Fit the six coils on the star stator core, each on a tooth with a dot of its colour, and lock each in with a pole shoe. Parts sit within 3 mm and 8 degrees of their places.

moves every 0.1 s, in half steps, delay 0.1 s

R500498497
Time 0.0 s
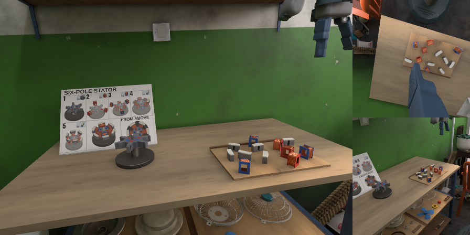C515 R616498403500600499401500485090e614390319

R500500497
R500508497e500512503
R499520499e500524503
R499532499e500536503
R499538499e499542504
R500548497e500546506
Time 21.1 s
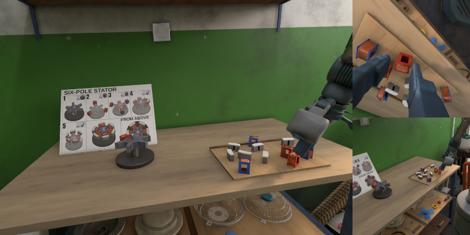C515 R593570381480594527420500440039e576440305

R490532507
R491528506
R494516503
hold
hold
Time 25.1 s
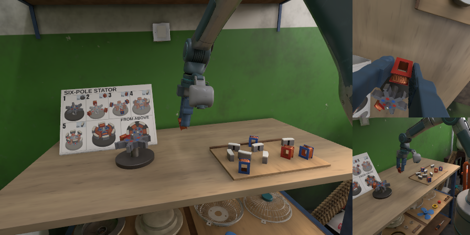C515 R505552413480598504516507402032e544449326

R419488523488470514500
R420492521488472514500
R428506520488474514500
R435524519491476514500
R457546514494484511500
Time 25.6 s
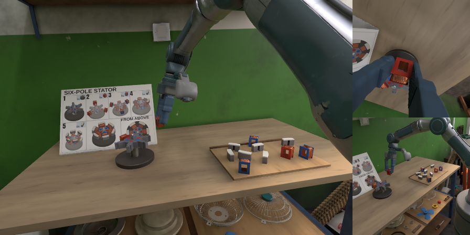C515 R484552420471595486542499409032e535463341

R482560504
R499560499500498503500
R503550497
R504528499
hold
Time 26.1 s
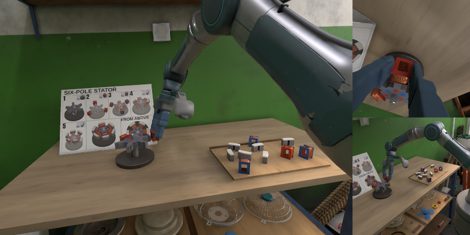C515 R480567421468593483547499412032e532472348

hold
R501496499
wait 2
R504496499
hold
R504496499
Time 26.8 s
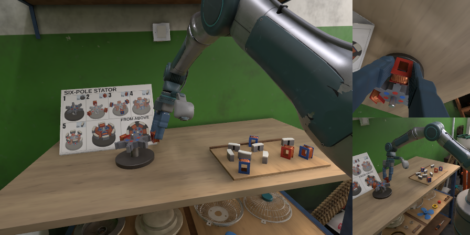C515 R480567421469593483547499412032e532472349

hold
hold
R496498496501500499500
R489498494
R483498491501500499500
R485498490
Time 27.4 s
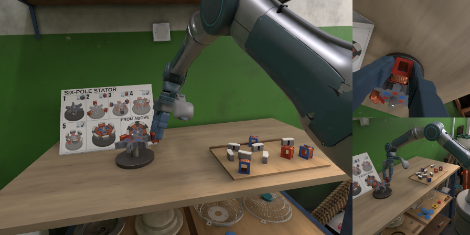C515 R479567421469594483547499412032e531472348

R485496487
R483496488
R480496488
R479496487
R480496486
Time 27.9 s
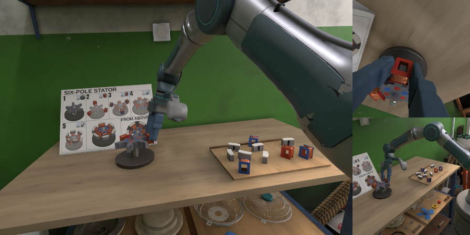C515 R474567418470594483547499412032e528472347

R482496487
R489496491
hold
hold
R501498499500500500510
